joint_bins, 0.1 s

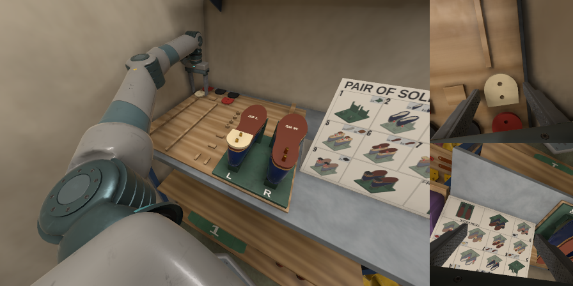R joints 119 59 -61 136 -67 95 -122, 413 -218 258, 48 26 -84, -47 88 0, 128. L joints 102 56 -94 42 90 -93 -1, 669 700 37, 8 2 -100, -24 97 0, 83. Torso joints 533. Base. Camera 115 57 413, 53 49 -69, 68 -73 0

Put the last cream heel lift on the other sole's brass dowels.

128 128 128 128 128 128 128 255 128 128 128 128 128 128 128 165 128 128 128 128
